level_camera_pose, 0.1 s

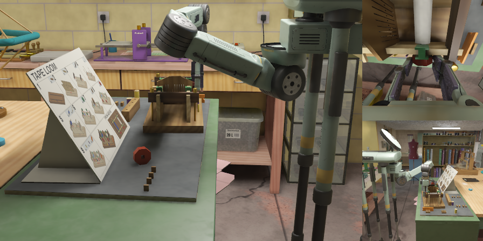R 56 333 1519, -1 100 -6, 3 6 100, 47. Base. Camera 1306, 0 29 96, 100 0 0
R514583630499600494503506600047 B500500500

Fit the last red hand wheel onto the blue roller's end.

R514581630499600494503506600047
